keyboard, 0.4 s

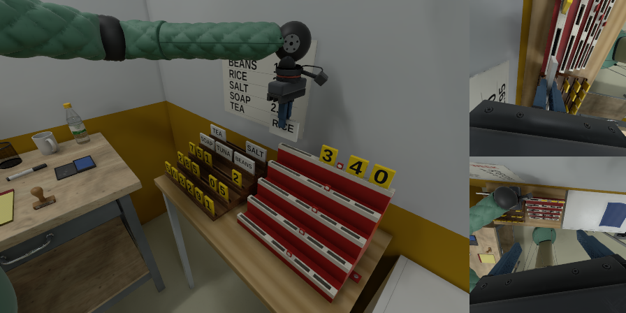R 211 -204 404, 0 100 0, 86 0 -51, 110. L 138 245 577, 0 100 0, -75 0 -66, 7. Camera 474, -1 53 85, 100 3 0

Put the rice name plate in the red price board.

L> d29 f14 s36 x7
